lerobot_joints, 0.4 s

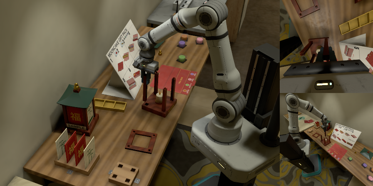R joints 71 15 118 1 46 82, 203 -415 197, 1 -1 -100, 45 -90 2, 15. Torso joints 513. Base. Camera 1015 733 1242, -44 -65 -62, -83 56 1
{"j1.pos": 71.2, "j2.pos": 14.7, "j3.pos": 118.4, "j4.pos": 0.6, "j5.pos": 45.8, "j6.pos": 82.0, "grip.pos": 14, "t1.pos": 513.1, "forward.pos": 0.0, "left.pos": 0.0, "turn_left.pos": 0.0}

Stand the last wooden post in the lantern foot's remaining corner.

{"j1.pos": 73.6, "j2.pos": 19.1, "j3.pos": 117.4, "j4.pos": -0.4, "j5.pos": 44.2, "j6.pos": 80.5, "grip.pos": 0, "t1.pos": 513.2, "forward.pos": 0.0, "left.pos": 0.0, "turn_left.pos": 0.0}
